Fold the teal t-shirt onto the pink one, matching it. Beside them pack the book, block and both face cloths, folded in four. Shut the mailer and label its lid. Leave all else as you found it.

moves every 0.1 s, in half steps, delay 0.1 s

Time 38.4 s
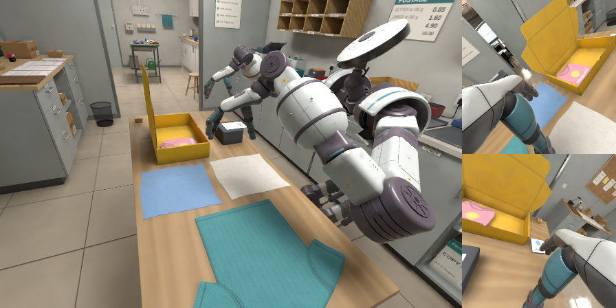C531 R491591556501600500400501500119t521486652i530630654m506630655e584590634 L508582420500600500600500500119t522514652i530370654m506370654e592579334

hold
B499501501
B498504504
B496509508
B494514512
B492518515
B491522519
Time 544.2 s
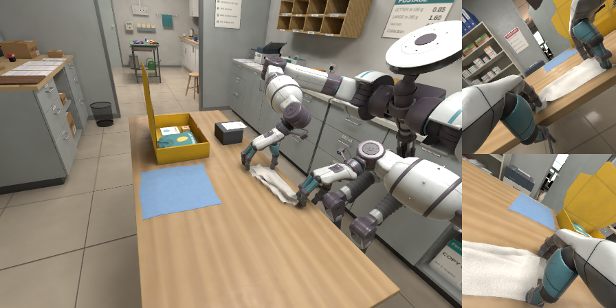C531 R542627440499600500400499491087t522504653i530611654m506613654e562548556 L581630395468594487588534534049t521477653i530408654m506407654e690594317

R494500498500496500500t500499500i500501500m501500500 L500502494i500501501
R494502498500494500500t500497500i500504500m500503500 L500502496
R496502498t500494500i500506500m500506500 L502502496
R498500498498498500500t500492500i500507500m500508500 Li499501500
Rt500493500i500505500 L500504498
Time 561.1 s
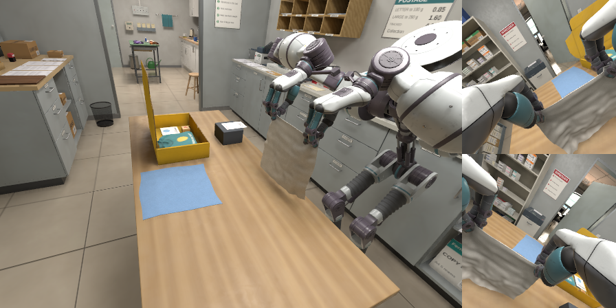C531 R547568435485599492411483458000t523554651i528569655m506561651e570528567 L566568390483598494592518535000t523446653i531433656m506440653e669562321

hold
hold
hold
hold
hold
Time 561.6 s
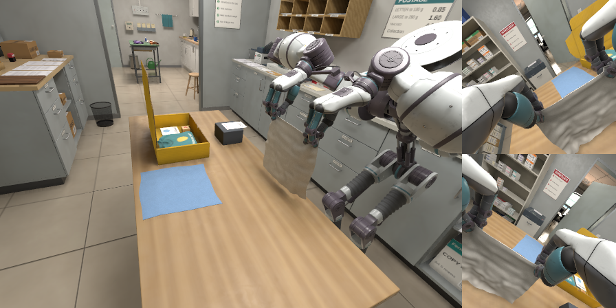C531 R547568435485599492411483458000t523554651i528569655m506561651e570528567 L566568390483598494592518535000t523446653i531433656m506440653e669562321

hold
hold
hold
hold
hold
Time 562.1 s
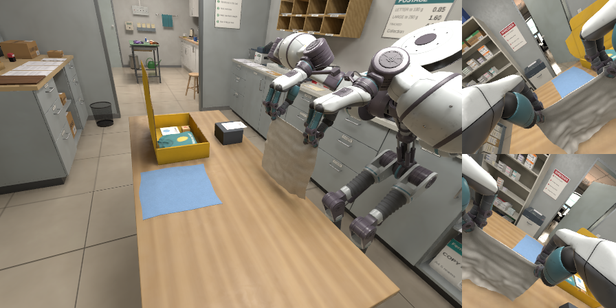C531 R547568435485599492411483458000t523554651i528569655m506561651e570528567 L566568390483598494592518535000t523446653i531433656m506440653e669562321

hold
hold
hold
hold
R498506500502500498500 L498506500500500496500
R496512498504500496500 L496514500502500494500
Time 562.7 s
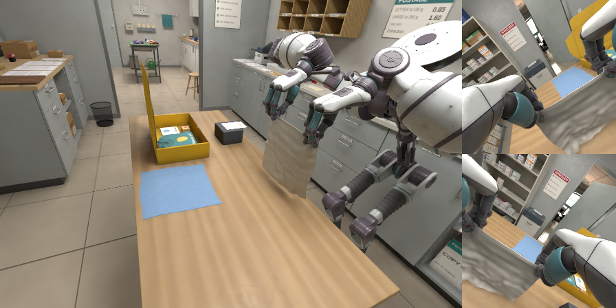C531 R547568435485599492411483458000t523554651i528569655m506561651e570528567 L566568390483598494592518535000t523446653i531433656m506440653e669562321

R494518496502500494500 L492518498502500494500
R492518496502500494500 L490518497502500494500
R490518495502500494500 L490516497502500494500
R488516495502500494500 L488516495502500494500
R486518495502500494500 L486518495
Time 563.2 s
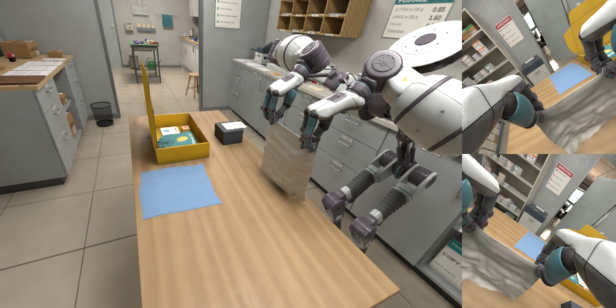C531 R545572434489599495410488458000t523554651i528569655m506561651e569529565 L564573390489599496593512536000t523446653i531433656m506440653e667563322

R482518493 L482520493502500498500
R478520491502500498500 L478520491502500498500
R475520489502500498500e495504488 L475520489500500496500
R473520488e495506488 L473520488500500496500
R473520488500500498500e494508492 L473522488
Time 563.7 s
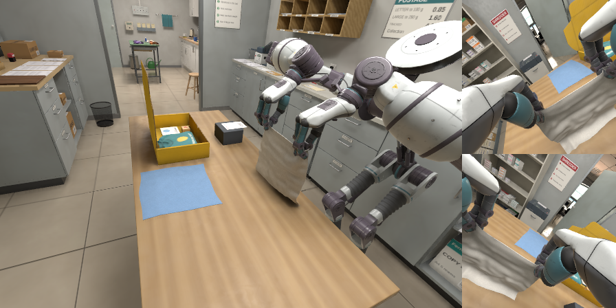C531 R541577433493600497410492458000t523554651i528569655m506561651e567532562 L560577388492600497593509536000t523446653i531432656m506440653e665566323

R473522490 L475522489
R475522489500500502500 L475524489500500502500
R475526489498500504500 L475524489500500504500
R475528489 L473526488498500504500
R473528488498500504500 L473528488498500504500e498510502
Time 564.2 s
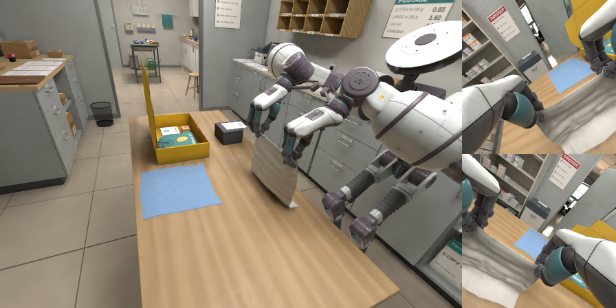C531 R534583429493600497410492458000t523554651i528569655m506561651e565535559 L553583385493600498593508536000t523446653i531432656m506440653e663569324

R471528488 L473530488e500510500
R471530488 L473530486500500504500
R471530486498500504500 L471530486498500504500
R469532488e494514492 L469530486498500504500
R469532488498500504500e495512490 L469534486
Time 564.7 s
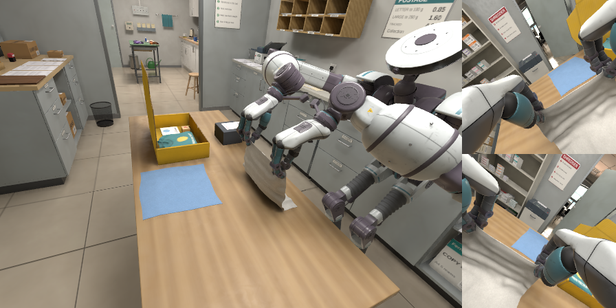C531 R525592426490599496410489458000t523554651i528569655m506561651e563540556 L544592382490599496593511536000t523446653i531432656m506440653e662573324

R469532486498500504500 L469536486500500504500
R471534486 L471532486
R480522493 L482522491
L492506498498500502500
hold
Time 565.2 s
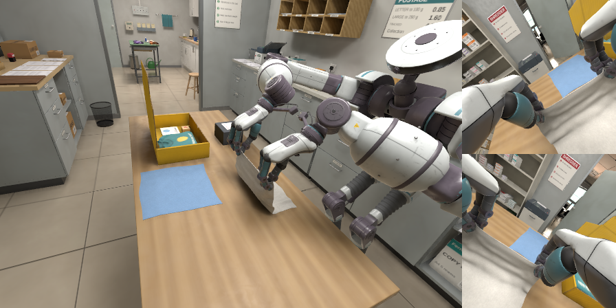C531 R518600423489599495410488458000t523554651i528569655m506561651e562544553 L537600378488599496592513536000t523446653i531432656m506440653e660577326

hold
R500500500500500502500
L500502498
hold
L500500498
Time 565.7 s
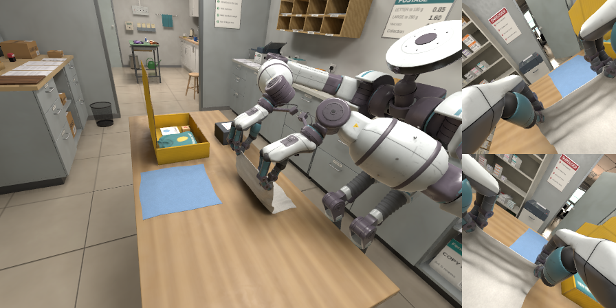C531 R518600423487599495410486458000t523554651i528569655m506561651e562544553 L536600378487599495592514536000t523446653i531432656m506440653e660577326

hold
hold
hold
R492512498498500502500 L494512498500500504500
R486520495496500506500 L488522497498500508500
R486524495496500508500 L490524497495500510500
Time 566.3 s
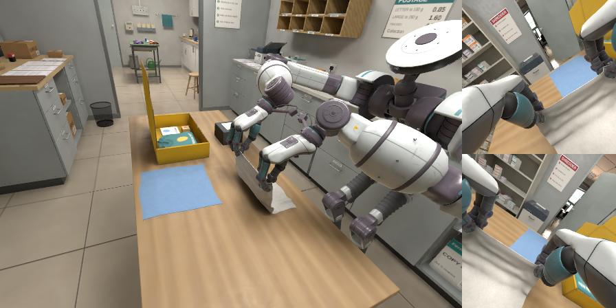C531 R517601422486599494410485458000t523554651i528569655m506561651e562545553 L535602378485599495592516536000t523446653i531432656m506440653e661578326

R494518500495500510500 L498518500495500510500
R508514504495500512500e499504512 L508512504495500512500
R518508509495500514500 L520510509495500514500e523510489
R529504512493500514500 L531508512495500514500
R537504516493500514500 L537504516495500514500
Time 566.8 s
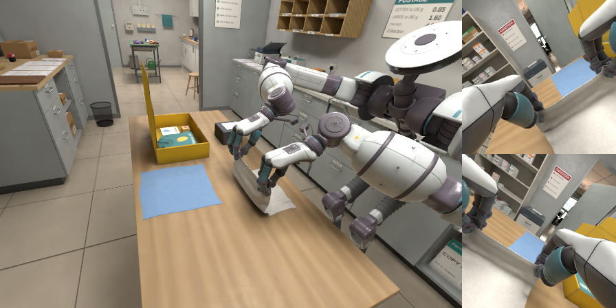C531 R517605423476596489413474459000t523554651i528569655m506561651e562548555 L537606379475596491590527535000t523446653i531433656m506440653e664582324

R541510518493500514500 L539508518495500514500
R539510516493500514500 L537508516493500514500
R533512514495500512500 L533512514495500512500
R529514512497500510500e503506514 L529514512497500510500
R525518511498500508500 L527518512496500508500
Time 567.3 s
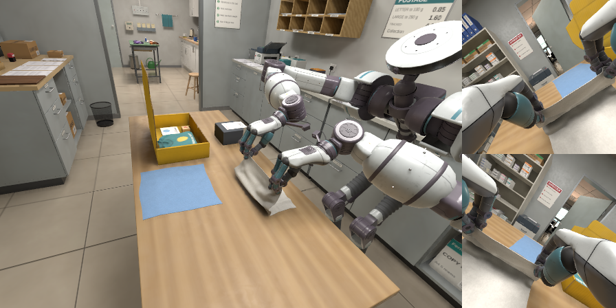C531 R527607427464592483417461461000t523554651i528569655m506561651e563553562 L546608383463592486586539534000t523446653i531433656m506440653e673587321

R525518511496500508500 L525518511496500508500
R525526511496500508500 L525528511498500508500
R522522509496500508500 L522522509498500508500
R522522509498500508500 L522522509496500508500
R522520509498500508500e498514502 L522520509496500508500
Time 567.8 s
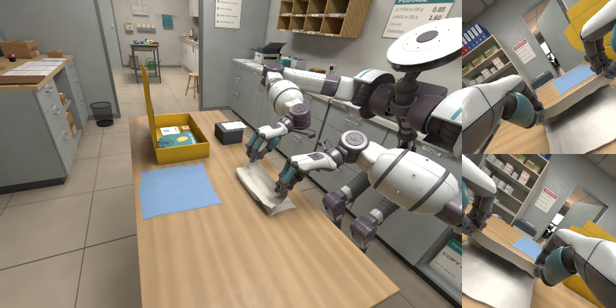C531 R533612429458589480420454463000t523554651i528569655m506561651e563557565 L552612386456589484582546533000t523446653i531433656m506440653e679590320

R520520509498500508500e498512502 L520520507498500508500e512514493
R518518507498500506500 L518520507498500506500e512506495
R516514507498500506500 L516512507498500506500
R516520509498500504500 L516520509498500504500
R516520507498500504500 L514520507498500504500
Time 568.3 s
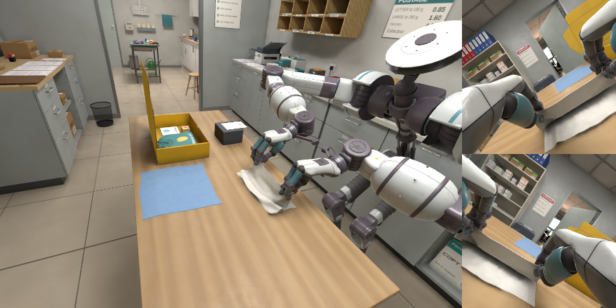C531 R538616431452585478423448464000t523554651i528569655m506561651e563561566 L557617388451585482579553531000t523446653i531433656m506440653e683595319

R512518505498500506500 L512518505498500504500
R510516503498500506500 L510516503498500506500
R508514502498502504500 L510516503498500506500
R506514502498500504500 L506514502498500504500
R504512502 L504512502
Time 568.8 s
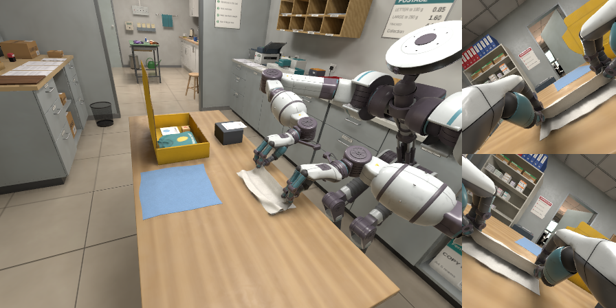C531 R541621433448582476425443465000t523554651i528569655m506561651e563566566 L561622389447582480576557530000t523446653i531433656m506440653e686599320

R502510502500500502500e500504498 L502510502500500502500
R502508502e498498496 L502508500
R502506500500500502500 L500504500498500502500
L500502500
R498498500
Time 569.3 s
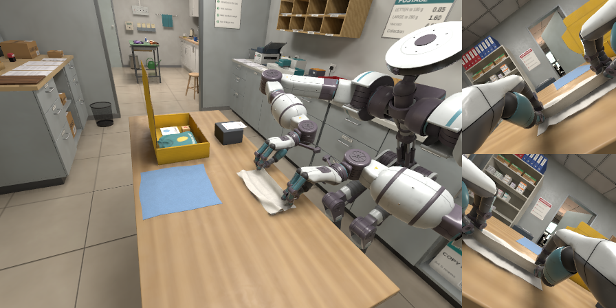C531 R542623433447581475427442465000t523554651i528569655m506561651e563568566 L561624389445581479575559529000t523446653i531433656m506440653e686601320

hold
hold
hold
hold
L500498502
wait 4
R498504500t503527487i500477490m500495498 L498506500t503466483i497527487m501507496
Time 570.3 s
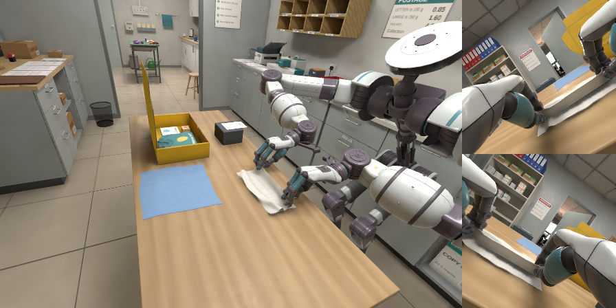C531 R541623433447581475427442465000t523554651i528569655m506561651e563567566 L561623389445581479575559529000t523446653i531433656m506440653e686601320

R496506498t501514494i501486494m500501500 L494508500t501479491i498518492m500503498e498498502
Rt500495501i503499499m500510503 L492506500t499499498i498504497m500495501
R496500498t499493502i503500500m500509503 L494500498t499502500i498503499m500496502
Rt497488502i502503500m500512503 L498498498t499506500i498500498m500492502
R496496498m500506502 L498494498i499502498m500495501
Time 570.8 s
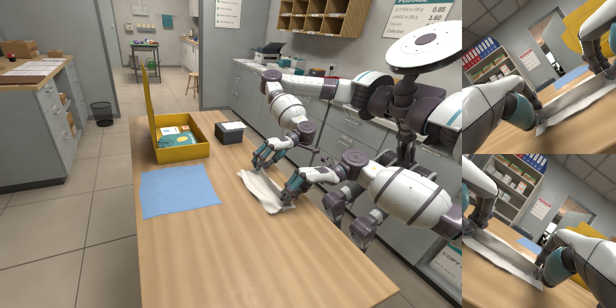C531 R541624433447581475427442465001t522548653i529570654m506569654e563568565 L559624389445581479575559529000t521449653i530432656m506435654e685601320

Rt499493500i501505500m500505500 L498496500t500507500i500497498m500493500
R500496500t500499500i500502500m500501500 L498498500t500505500i500498499m500498500
R504498502500500498500t500497500i499504500m500503500 L502498500502500498500t500505500i500495501m500497500
R510498503t500499500i500502500m500502500 L510498505t500502500
R518498507500500498500t500495500i500505500m500505500 L518498507500500498500t500504500i500494501m500495500
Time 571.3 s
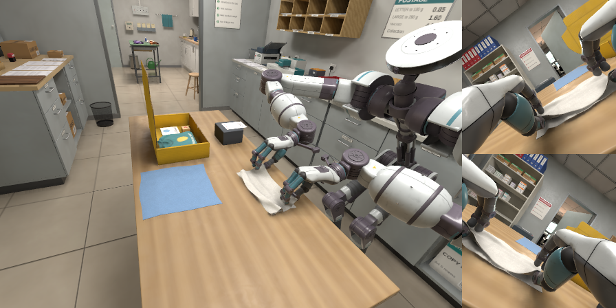C531 R541623433448582476426442465016t521540653i530576654m506576655e563567566 L560623389446582480576558530009t521457653i529429654m506428654e685600320

R524500509502500496500t500498500i500502500m500501500 L522500509500500498500t501501500i500498500m500498500
R523500511t501496500i500504500m500504500 L524498509502500496500t501504500i500495500m500496500
R524498509502500496500t501498500i500502500m500502500e500492502 L525498509502500496500t500501500i500498500m500498500e506490494
R520490509505500490500t500495500i500505500m500505500e502482502 L524490505503500490500t500504500i500495500m500495500
R516480509507500484500t500498500i500502500m500502500e504472506 L524482503505500482500t500502500i500499500m500498500
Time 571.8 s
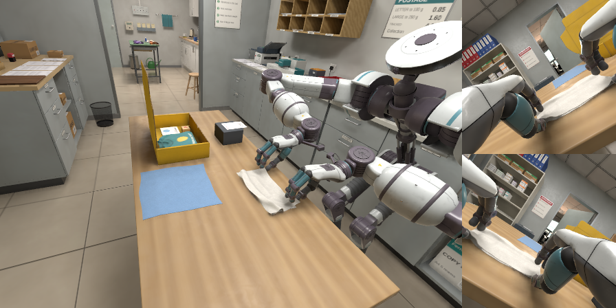C531 R547623435450584477424445464025t522535653i530581654m506581654e564567567 L566623392448583481578555530018t521461653i529423654m506423654e687600319

R513466511509500480500t500496500i500504500m500504500e506462508 L524472497509500480500t500505500i500496500m500496500
R513462511509500482500t500495500i500505500m500505500e506458506 L524468495509500482500t500505500i500496500m500496500
R508474506505500488500t500495500 L516478497505500488500
R502490502
Rm500501500
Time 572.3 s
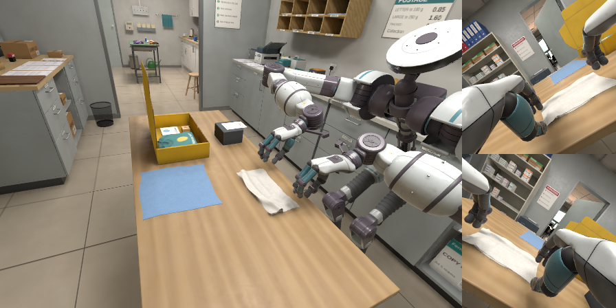C531 R551616438462591482418458462038t521529653i530588654m506588654e565559569 L572617391460590485584543533030t521467653i530417654m506417654e688592317

L498500500
R498500498502498500500t500498500i500502500m500502500 L500496496500500498500i500499500m500499500
R496492492506488496500t500496500i500504500m500504500 L503488480500502494500
R491484485508476492500t500498500i500502500m500502500 L504480462503504490500t500501500i500498500m500499500
R487480483509470488500t500496500i500504500m500504500 L505476452505506488500i500499500m500499500
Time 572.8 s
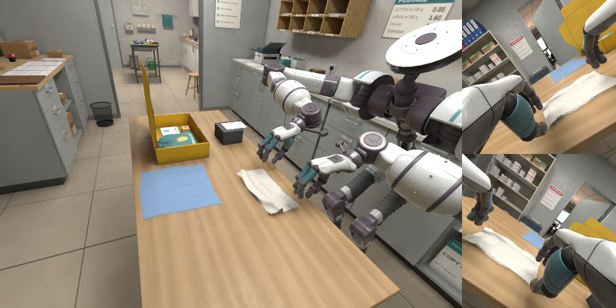C531 R550615436465592483420461455045t521526653i530591654m506591655e565558570 L572616389463592486586540532031t521468653i530416654m506416654e689590317

R487480483509470488500t500498500i500501500m500501500 L505476452505506488500t500502500i500499500m500499500
R489482483509470488500t500495500i500504500m500504500 L505476454505506490500m500499500
R489482481507468488500t500498500i500501500m500501500 L505478456505506490500t500502500i500499500m500499500
R489486481507468488500t500496500i500504500m500504500e508466506 L504480458505506488500i500499500m500499500e520488497
R489488481509470488500t501499500i500501500m500501500 L504482462505506488500i500498500m500498500e525474491
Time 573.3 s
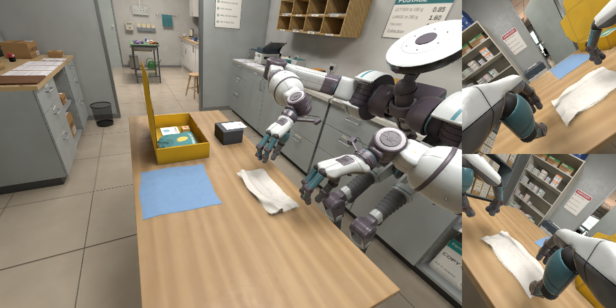C531 R547611432480596483432473431052t521521653i530594654m506594655e568551575 L574610376472596491591529528035t521470653i530415654m506415654e699583313

R489490481509470488500t501496500i500504500m500504500 L504484464505506488500e520468493
R489492479507468488500t500499500i500501500m500501500 L504484466505504490500e516476497
R491498481506470492500t500496500i500504500m500504500 L504488470502504492500
R491500481504472496500t500499500i500501500m500501500 L504490472
R493502480504472498500t500496500i500504500m500504500 L504490472502502496500
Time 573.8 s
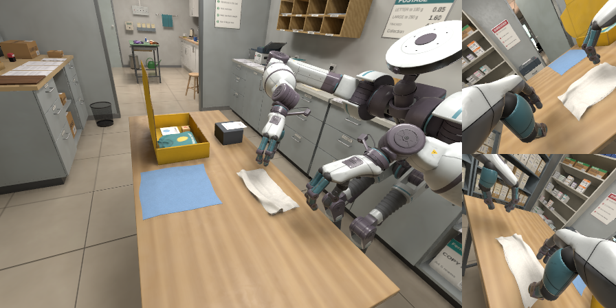C531 R545609427492599487453484413061t521517653i530599654m506599655e568543572 L575606368481598495595520525037t521470653i530413655m506413655e704577311

R493502480504472500500t500499500i500501500m500501500 L506490472502502496500
R495502480504472500500t500496500i500504500m500504500 L506490472500502496500
R495502480504472498500t500499500i500501500m500501500 L505492474
R495502480504472498500t500496500i500504500m500504500e490506471 L503492476502502498500
R495504480504472500500t500499500i500501500m500501500e490510473 L503492476502502496500
